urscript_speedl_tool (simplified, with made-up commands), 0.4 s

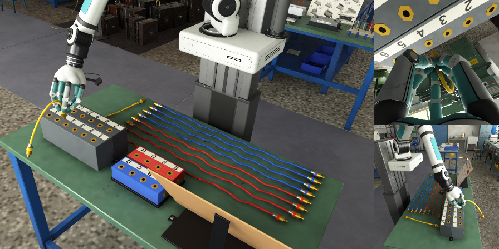R -393 619 954, -21 87 -45, -36 -49 -79, 12, tips 0 -14 142, 11 -6 146, 10 9 146, -10 10 146, -11 -6 147. Base. Camera 798, 4 57 82, 100 -6 0

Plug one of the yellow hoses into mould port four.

speedl(in_tool([-0.002, -0.025, 0.039, -0.02, 0.00, 0.00]), a=5)
rq_move(255)
set_thumb([0.000, 0.000, 0.000])
set_index([0.000, 0.000, 0.000])
set_middle([0.000, 0.000, 0.000])
set_ring([0.000, 0.000, 0.000])
set_little([0.000, 0.000, 0.000])
set_base([0.000, 0.000, 0.000])
